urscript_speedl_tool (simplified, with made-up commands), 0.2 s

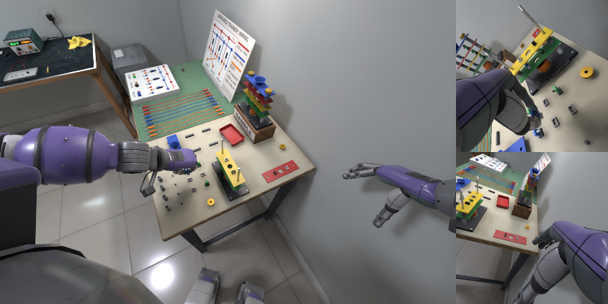R 322 405 154, -17 98 -3, -16 0 99, 96, tips 15 -12 123, 21 106 124, 4 106 125, -13 107 122. L -140 535 299, -10 97 21, -90 0 -43, 2, tips 15 -34 124, 17 -57 126, 7 -45 62, -10 -43 56. Base. Camera 606, 0 82 58, 100 0 0

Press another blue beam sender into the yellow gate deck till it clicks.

right: speedl(in_tool([0.000, 0.000, 0.000, 0.00, 0.00, 0.00]), a=5)
right: rq_move(0)
right: set_thumb([0.000, 0.000, 0.000])
right: set_index([0.000, 0.000, 0.000])
right: set_middle([0.000, 0.000, 0.000])
right: set_ring([0.000, 0.000, 0.000])
left: speedl(in_tool([0.026, 0.013, 0.099, 0.00, 0.00, 0.00]), a=5)
left: rq_move(253)
left: set_thumb([0.000, 0.000, 0.000])
left: set_index([0.000, 0.000, 0.000])
left: set_middle([0.000, 0.000, 0.000])
left: set_ring([0.000, 0.000, 0.000])
set_base([0.000, 0.000, 0.00])
